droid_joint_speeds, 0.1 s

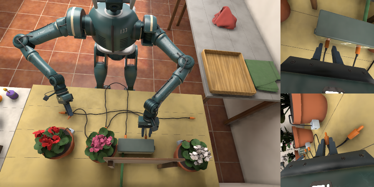R joints 52 68 -71 118 -145 36 -70, 518 -229 50, 73 33 -60, -31 -61 -72, 13. L joints 94 39 -106 83 71 -57 52, 633 222 68, 50 0 -87, -1 -100 -1, 30. Torso joints 326. Base. Camera 833 79 966, -46 11 -88, 0 99 12

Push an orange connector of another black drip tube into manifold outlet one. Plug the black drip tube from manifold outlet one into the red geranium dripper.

[0.00, 0.00, 0.00, 0.00, 0.01, 0.00, 0.00, 1.00, 0.10, 0.08, 0.23, 0.44, 0.13, -0.17, 0.42, 0.72, -0.001, 0.000, 0.000, 0.00]
